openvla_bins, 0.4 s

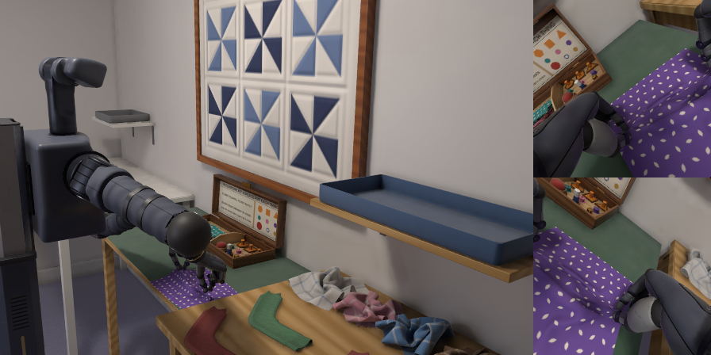R -172 327 1504, -9 95 30, 79 -11 60, 0, tips 15 39 124, 16 55 126, 6 44 74, -10 40 66, -21 39 60. L -276 290 1656, 1 99 12, -89 6 -45, 0, tips 16 -40 123, 17 -54 124, 6 -45 63, -10 -43 56, -22 -41 51. Base. Camera 705, 1 -97 -23

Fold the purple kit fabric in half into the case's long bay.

129 132 130 128 128 128 51 128 121 128 128 134 128 128 128 128 128 128 128 128 128 128 128 128 128 128 128 128 0 128 128 128 128 128 128 128 128 128 128 128 128 128 128 128 128 128 128
